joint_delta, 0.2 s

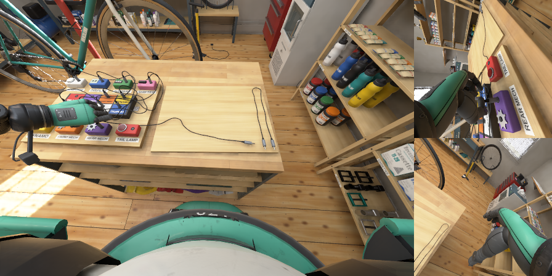R joints 108 50 -59 81 -108 98 -155, 570 -303 426, 0 0 -100, 100 0 0, 96, tips 15 -12 123, 21 106 124, 4 106 125, -13 107 122, -28 104 102. L joints 88 108 -103 117 133 -31 -112, 412 398 75, 57 10 -81, -26 96 -7, 6, tips 12 -33 102, 18 -64 108, 6 -43 74, -10 -40 66, -21 -39 60. Torso joints 252. Base. Head 3 53. Camera 120 1 469, 51 3 -86, 5 -100 -1

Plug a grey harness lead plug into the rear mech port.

R503493498494498501500500 L508491472486527505468507t515508508i500500500m500500500r500500500l500500500 T499 B500500500
